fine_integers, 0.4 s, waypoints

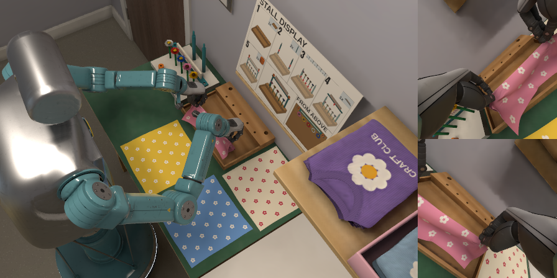R 589 -96 105, 0 0 -100, 100 0 0, 0, tips 14 44 122, 22 47 125, 3 46 125. L 555 98 105, 0 0 -100, -100 -1 0, 0, tips 21 -49 122, 22 -62 124, 5 -45 123. Base. Camera 101 -702 1399, 28 43 -86, 85 -52 2
58866,-9567,10508,22220,22207,-67,0,1424,4376,12238,2194,4711,12463,322,4587,12476,55535,9768,10512,22264,-22116,40,0,2052,-4871,12165,2163,-6223,12388,456,-4482,12312,0,0,0

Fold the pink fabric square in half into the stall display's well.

59992,-9560,9144,22211,22204,-52,0,1948,7253,10609,1767,2465,11202,567,3502,11801,57476,9915,8844,22279,-22111,75,0,2012,-7390,10666,2045,-4567,11751,511,-3762,11872,-13,26,-1
